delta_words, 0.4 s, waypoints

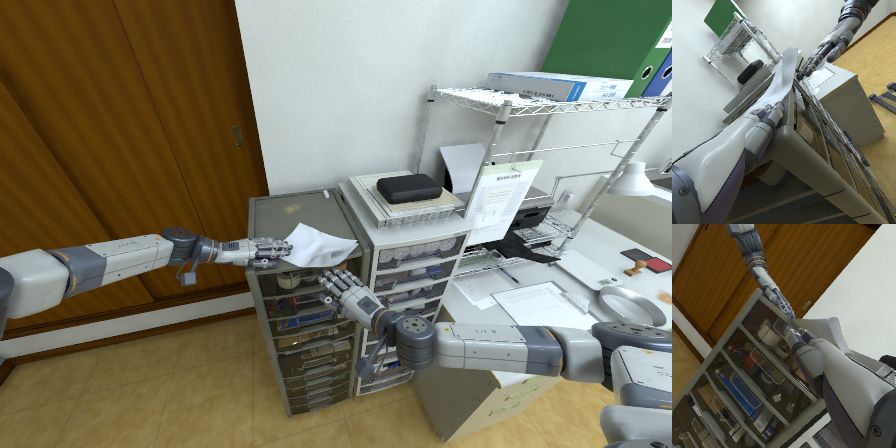R 11 549 378, -34 84 42, -54 -54 64, 30, tips 56 104 74, 27 144 96, 5 153 102, -17 145 98, -40 124 85. L -214 520 484, 32 93 16, -87 36 -34, 31, tips 55 -104 75, 26 -145 96, 5 -155 100, -17 -145 97, -40 -124 84. Base. Head -15 36. Camera 1522, 0 59 81, 100 0 0

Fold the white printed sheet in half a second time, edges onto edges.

R right 2 up 3 away 1 tipaway 0t500500500i499500500m500501499r500500500l500501499 L down 4 tipleft 1 close 1t499500500i502499497m499502503r500501501l500499499 B500500500 E499500
